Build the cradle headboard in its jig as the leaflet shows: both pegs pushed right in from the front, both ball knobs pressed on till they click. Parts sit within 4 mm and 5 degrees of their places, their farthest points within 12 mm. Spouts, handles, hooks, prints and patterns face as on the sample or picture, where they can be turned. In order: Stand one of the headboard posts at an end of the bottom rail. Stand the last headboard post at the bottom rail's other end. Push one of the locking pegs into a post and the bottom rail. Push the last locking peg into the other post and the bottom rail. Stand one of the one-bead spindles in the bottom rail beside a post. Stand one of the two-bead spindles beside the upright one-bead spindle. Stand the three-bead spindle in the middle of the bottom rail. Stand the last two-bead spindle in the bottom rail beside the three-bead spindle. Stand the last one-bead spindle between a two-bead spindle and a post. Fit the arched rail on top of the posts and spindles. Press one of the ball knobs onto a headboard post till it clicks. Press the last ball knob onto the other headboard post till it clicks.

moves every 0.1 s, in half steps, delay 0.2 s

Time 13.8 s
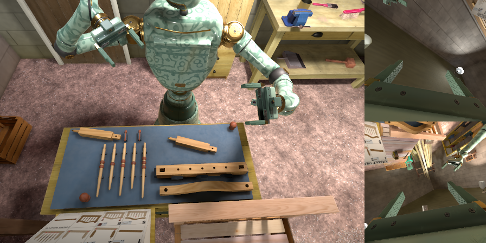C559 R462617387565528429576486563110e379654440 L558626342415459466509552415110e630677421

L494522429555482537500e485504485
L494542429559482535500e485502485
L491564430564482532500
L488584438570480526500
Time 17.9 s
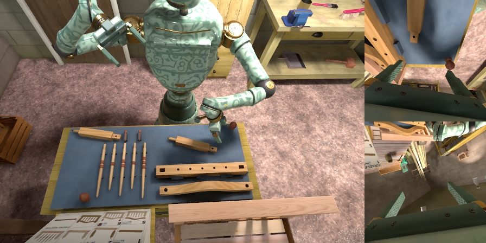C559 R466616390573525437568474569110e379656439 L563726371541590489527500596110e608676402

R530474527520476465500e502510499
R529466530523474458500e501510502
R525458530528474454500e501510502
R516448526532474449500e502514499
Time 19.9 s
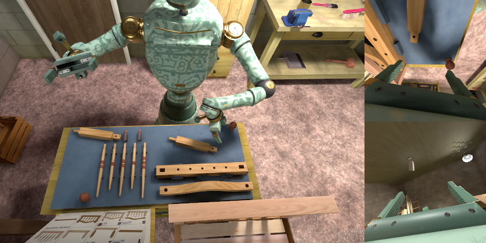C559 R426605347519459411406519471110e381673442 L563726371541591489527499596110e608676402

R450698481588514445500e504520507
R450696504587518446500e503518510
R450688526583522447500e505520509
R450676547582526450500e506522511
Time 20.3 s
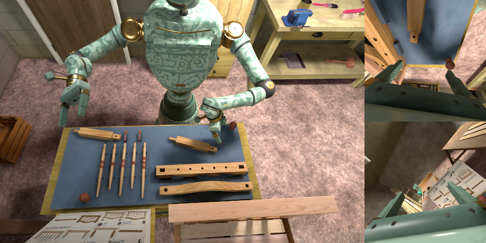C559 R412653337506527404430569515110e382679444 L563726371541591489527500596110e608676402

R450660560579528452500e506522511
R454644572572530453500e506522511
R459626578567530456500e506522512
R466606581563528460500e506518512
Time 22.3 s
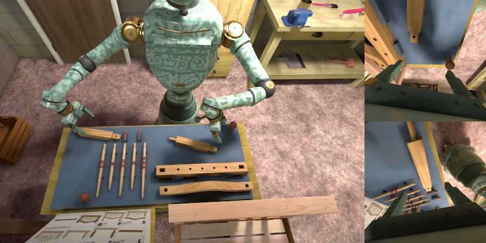C559 R390729381542591493516501599079e386692454 L563726371541591489527500596110e608676402

R492560502e525530491
R500544500e520522494
R504528500
R504514500
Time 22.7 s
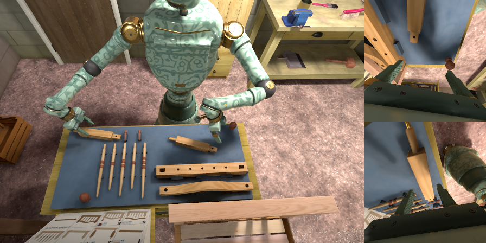C559 R387743381543590493516500599057e392700452 L563726371541590489527500596110e608676402

R502504499500500500500
hold
hold
hold
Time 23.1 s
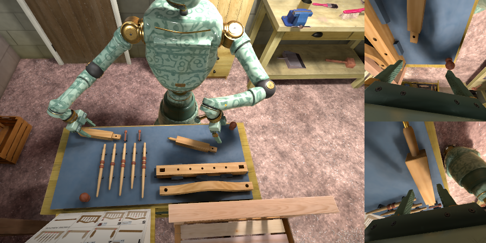C559 R387746381542590493516501599057e393701452 L563726371541591489527499596110e608676402

hold
R505504502
R510508502
R513518500
R517528498
R520534499
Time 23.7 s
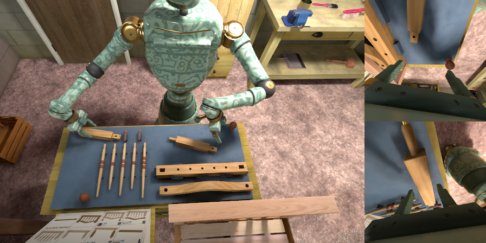C559 R389747381542590493516501599057e393702452 L563726371541590489527499596110e608676402

R520536499
R514528497498500501500
R508518498
R503508501
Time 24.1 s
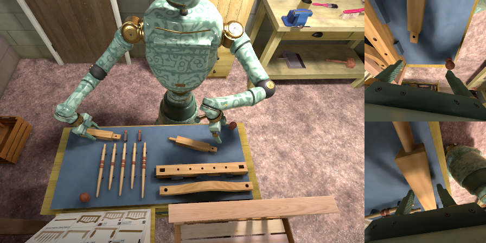C559 R393754380542590493515500599057e397705452 L563726371541591489527499596110e608676402

hold
hold
hold
hold
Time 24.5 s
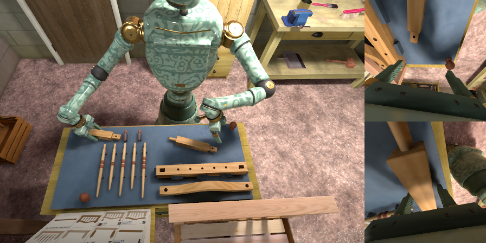C559 R394757380542590492515501599057e398707452 L563726371541591489527500596110e608676402

R500498500500500500460 L500500500500500500460
R500498500500500500460 L500500500500500500460
R500500500500500500460 L498498501500500500466
R500500500500500500490 L499498503
R500496500500500500490e506504499 L498500501
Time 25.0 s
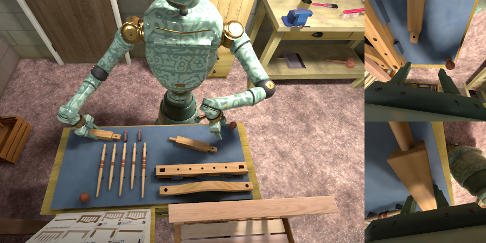C559 R394757380542590493515501599039e398707452 L563726371541591489527499596058e608676402

R502482499497496504490 L485504497500500504500
R504464498493492508500 L466510495503500510500e481500490
R511448494489486513500 L440518493503500514500e466498482
R521438489484482517500 L418524486504500521500e450516483
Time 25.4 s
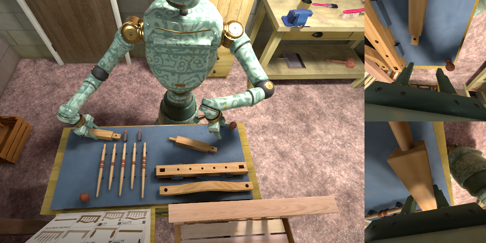C559 R394754380540591492513503599039e398707452 L560727370539592490527500596058e607676402

R534440482481480519500 L408532483506500524500e443538491
R543450480481478519500 L408540485507500526500e442552501
R549460477482476521500 L422548489507500526500e452560512
R551464473482478521500 L441554490506500524500
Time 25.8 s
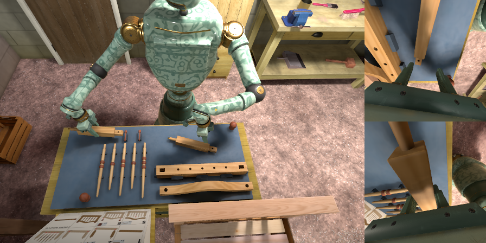C559 R401741376527595484496518598039e396706455 L540734366522597494527499596058e594683399

R556466473481478519500 L466550495503500519500
R558468472479478520500 L487538498502500512500
R558468472480478522500e527516479 L498520501
R557470470482478521500 L501506502499500503500
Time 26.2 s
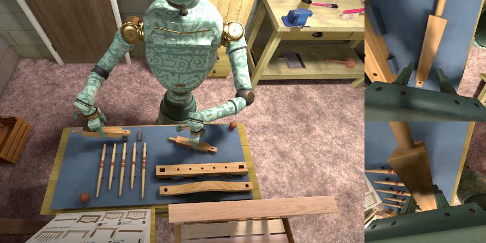C559 R413734370515595473475530592039e399708452 L531745365509600498527499596058e589692402

R558470469481478519500
R559472471479476520500
R559470471480476522500
R561470470482478521500
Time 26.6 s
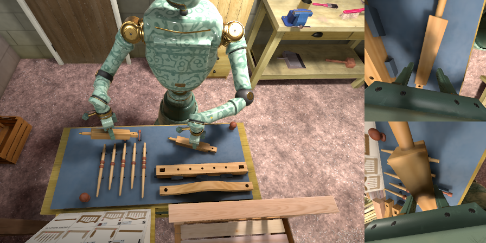C559 R424729364506593463457536583039e404710448 L531746365508600498527500596058e589693403

R561470470482478521500e534512471
R561470470479478520500
R561470470479478520500
R562470472480478522500
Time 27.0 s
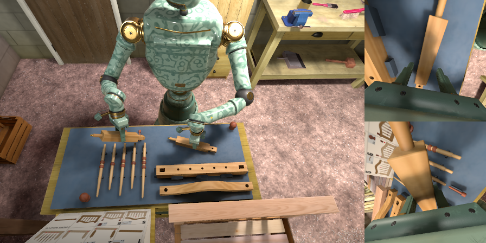C559 R437723357498587450437538568039e410712442 L531746365508600498527500596058e589693403

R562470472480478522500
R562470472481476519500
R561472470482476521500
R561472470480478522500
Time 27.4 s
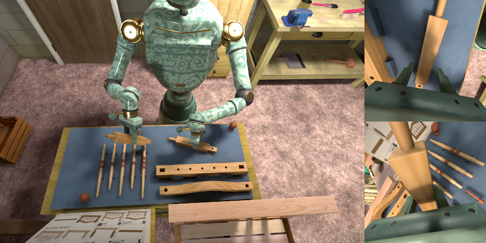C559 R451717351494577437421535550039e417713435 L532746365508600498527500596058e589693403

R563472469479478520500
R563472469479478520500
R560474468482476521500
R561476466482476521500
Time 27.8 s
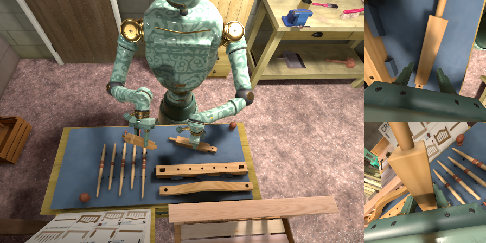C559 R466710343494564424407525528039e423711427 L532745365508600498527500596058e589693403

R561480461480478522500e509476466
R559486458479478520500
R554496452481478519500
R545504447484480517500
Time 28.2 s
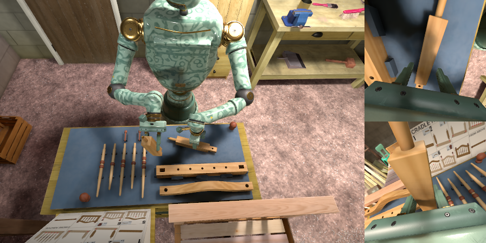C559 R478706335497553415401513511039e426707421 L532746365508600498527500596058e589693403

R532510454489484513500
R518512466493490508500
R507508483496494505500
hold
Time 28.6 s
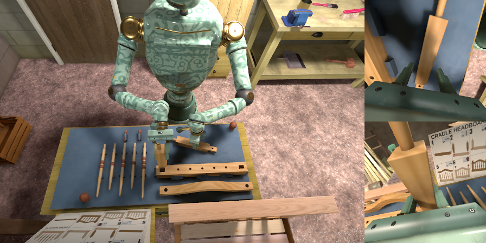C559 R487708323503543410400501497039e429702414 L532746365508600498527500596058e589693403

hold
hold
hold
hold
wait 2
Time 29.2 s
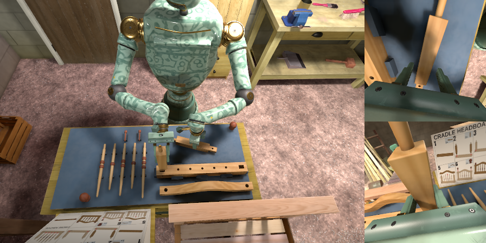C559 R487708323504543410400500495039e429701414 L532746365508600498527500596058e589693403

hold
R501496502
L501498502
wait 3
R494504497500504500500
R487510493498506501500
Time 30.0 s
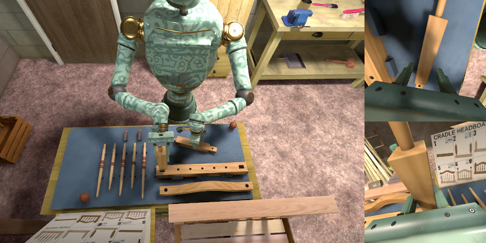C559 R488708323504543410400500496039e429701414 L532745365508600498527500596058e590693403

R491512496
R497512499500502500500
R498516501
R501518502
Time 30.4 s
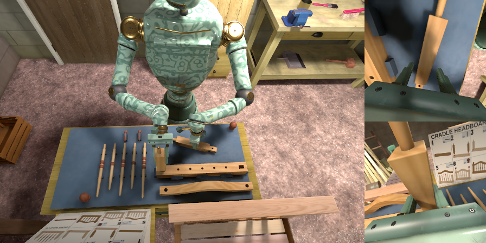C559 R486711322502542409400500498039e429702415 L532745365508600498527500596058e590693403

R501512502e496498500
R501510502
hold
hold
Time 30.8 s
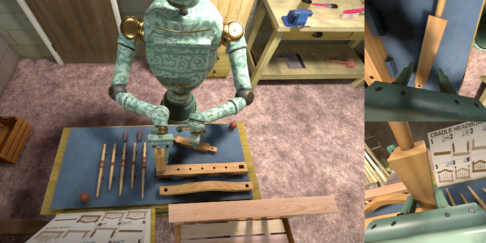C559 R486712322501542409400500499039e429702415 L532745365508600498527500596058e589693403

R500506500
R502504499
R502496499
R500488500
R501482502
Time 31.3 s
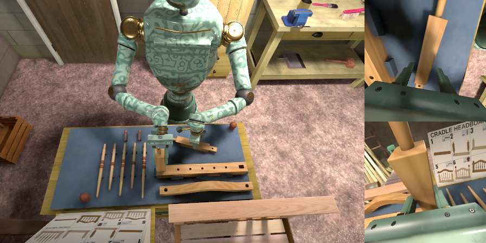C559 R486712322501542409400500499039e429702415 L532745365508600498527500596058e589693403

R501482502
R501486502
hold
hold
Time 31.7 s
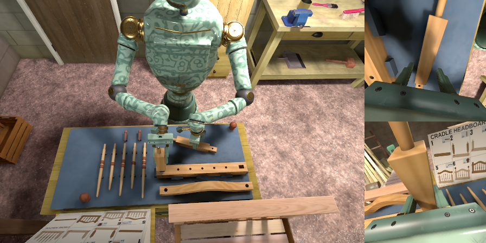C559 R486710322501543410400500499039e429702414 L532745365508600498527500596058e590693403

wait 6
R500500500501496502500
R500504500501494502500
R499506503
R499510503500498500500
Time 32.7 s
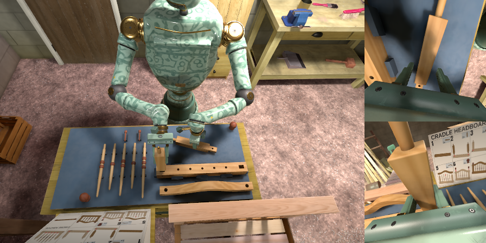C559 R486709321503543410400499497039e428701414 L532745365508600498527500596058e590693403

R501516502
R501518502
R501512502
hold
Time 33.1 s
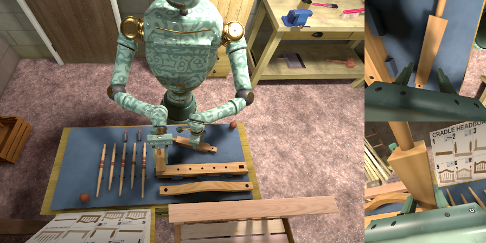C559 R486712322504543410400499496039e428702415 L532745365508600498527500596058e590693403

hold
hold
R500514500
R500528500
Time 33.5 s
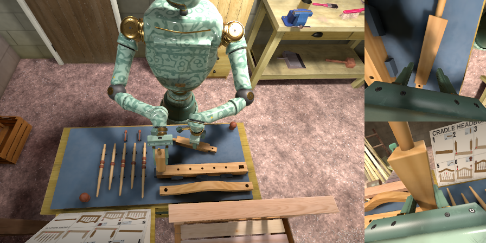C559 R486714322504543410400499495039e428702415 L532745365508600498527500596058e590693403

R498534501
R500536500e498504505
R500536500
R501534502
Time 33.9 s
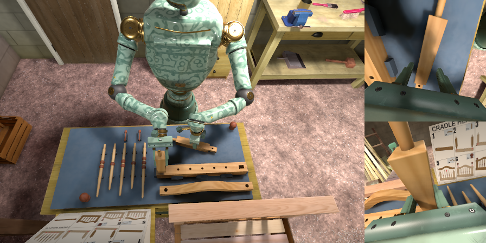C559 R486720322504543410400499496039e428704417 L532745365508600498527500596058e590693403

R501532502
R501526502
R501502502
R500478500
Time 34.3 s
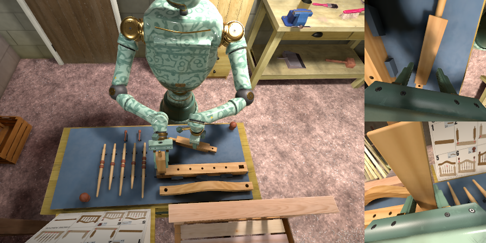C559 R486727322504543410400499496039e429705418 L532745365508600498527500596058e589693403

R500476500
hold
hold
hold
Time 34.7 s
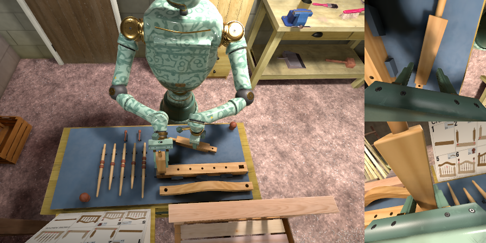C559 R486724322504543410400499496039e429705418 L532745365508600498527500596058e589693403

R498498501500500500512
hold
hold
R501500502
R501494502
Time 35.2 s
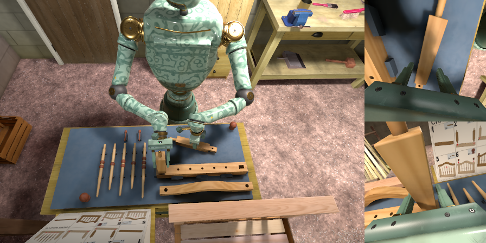C559 R486724322504543410400499496051e428705418 L532745365508600498527500596058e589693403

R501484502
R498466501e493488490
R498448501e493484486
R499436503e495482487
R499430503e497482486
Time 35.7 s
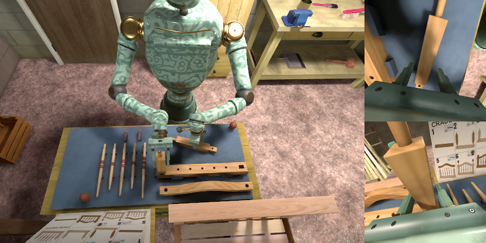C559 R486718322504543410400499496051e427703416 L532745365508600498527500596058e590693403

R498428501e500480482
R499428503e502480483
R499430503498500501500e504480482
R499436503e505480484
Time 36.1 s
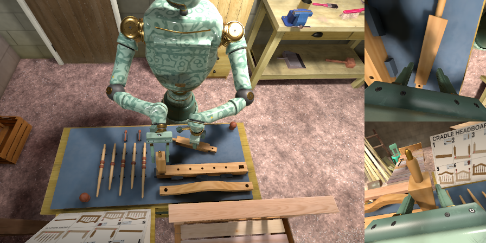C559 R486705322504543410400499495051e427700413 L532745365508600498527500596058e590693403

R498448501e506482486
R501464502
R500480500
hold
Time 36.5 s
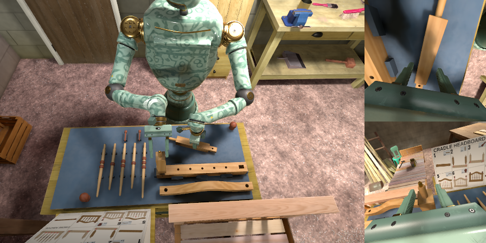C559 R485692323504543410400499495051e428695410 L532745365508600498527500596058e589693403

hold
hold
R501500502500500500460
R501498502500500500460
R499498503500500500461
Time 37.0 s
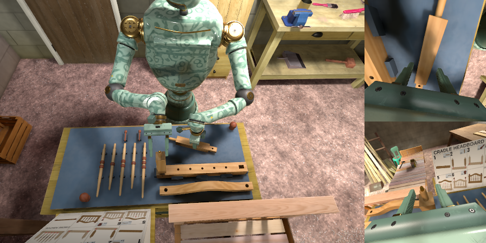C559 R485689322504543410400499495051e428694409 L532745365508600498527500596058e589693403

hold
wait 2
R500506500
R501520497501500502500
R501532497
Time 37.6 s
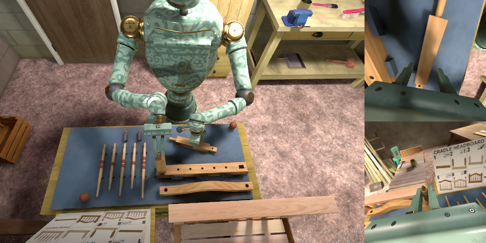C559 R485689323504543410400499495015e428695409 L532745365508600498527500596058e590693403

R501534497
R500532500
R497544499503500501500
R496550497
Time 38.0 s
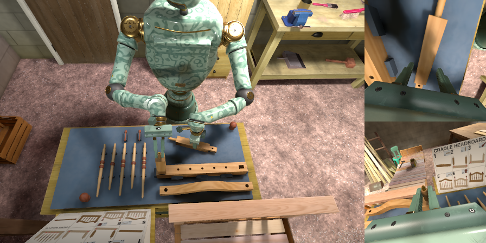C559 R486692322504543410400499495015e428696410 L532745365508600498527500596058e589693403

hold
R497542495
R497526495
R497516495
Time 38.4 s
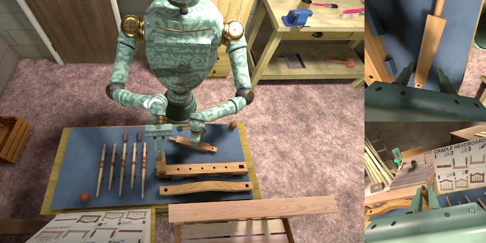C559 R486692323505540409400499495015e428696411 L532745366508600498526500596058e589693403

hold
hold
hold
hold
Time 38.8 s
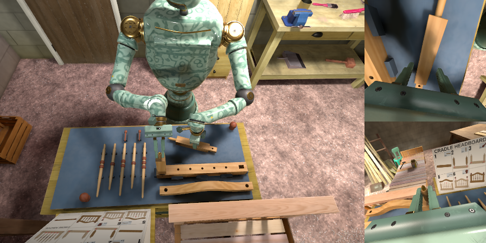C559 R486692322505541409400500495015e428696410 L532745365508600498527500596058e589693403

L499510498
L502520499
L502532499500502500500
L502540499
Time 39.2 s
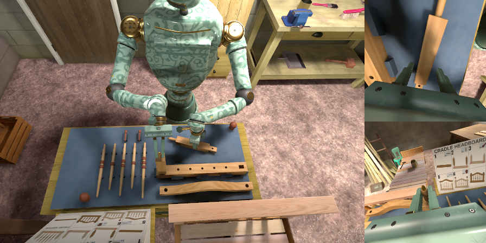C559 R486692322505541409400500495015e428696410 L532746365508600498526500596058e589693403

L502544499
L504540498
L502530499
L500518500
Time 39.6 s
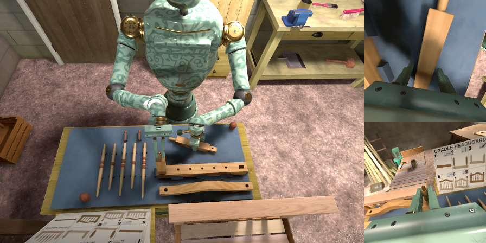C559 R486692322505541409400500495015e428696410 L532754365508600498527500596058e588697406

L500508500
hold
hold
hold
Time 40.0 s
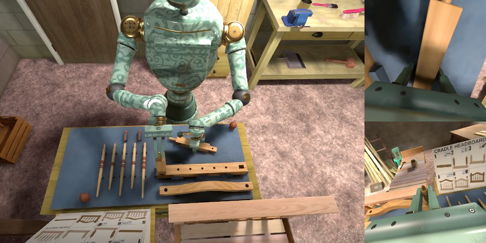C559 R486692322505541409400500495015e428696410 L533759365508600498527500596058e588699407

L499500498
L498500496
L498500496
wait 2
R499500498500500500500
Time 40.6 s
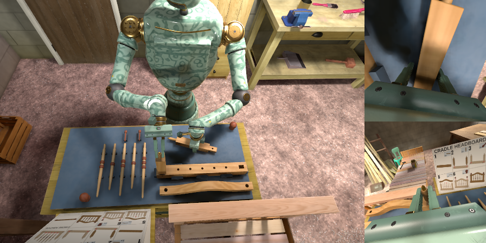C559 R486692322505541409400500495015e428696410 L533759365508600498527500596058e587699407

hold
hold
hold
hold
R500500500500500500518 L500500500500500500460
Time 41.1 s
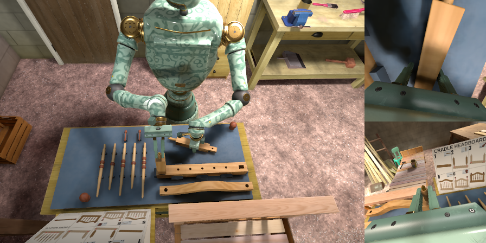C559 R486692322505542409400500495015e428696410 L532759364508600498527500596058e587699407

L500500500500500500460
L500500500500500500490
L501500502500500500490
R499500507501500502500 L500496504500500500490
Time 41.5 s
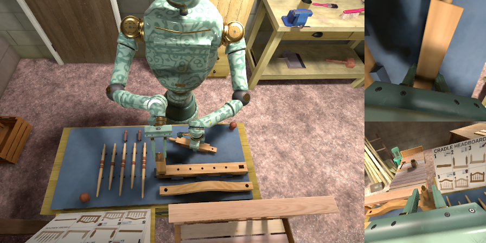C559 R486692322505542409400500495033e429696410 L533759364508600498527500596039e587699407

R498502522504500503500 L499486516
R495500539 L499472528
R496488556 L498456544
R495478564e492516515 L497448551
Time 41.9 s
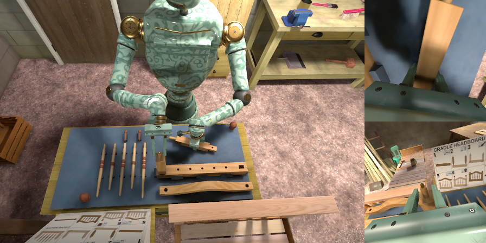C559 R486693325504543410400499495033e428697411 L532757367508600498527500596039e588699407

R497482554e495510512 L500456543
R499488537e500508509 L500472530
R499494516 L500486513
R500498504
